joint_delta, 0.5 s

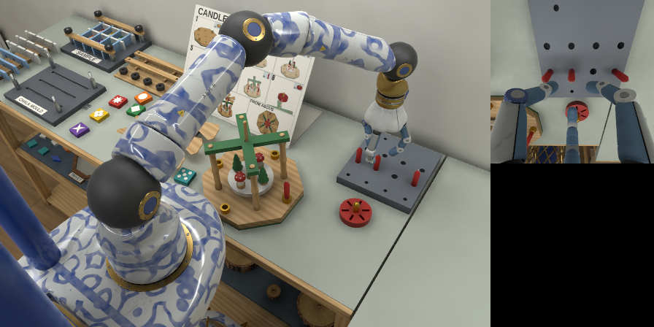R joints -5 69 -51 67 51 67 73, 610 -200 104, -2 1 -100, -49 -87 0, 50, tips 0 -33 147, 28 17 146, -28 17 147. Torso joints 565. Base. Camera -153 -446 879, 52 46 -72, 60 -80 -8

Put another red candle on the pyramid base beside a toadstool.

R511514503458500510520501t500500500i500500500m500500500
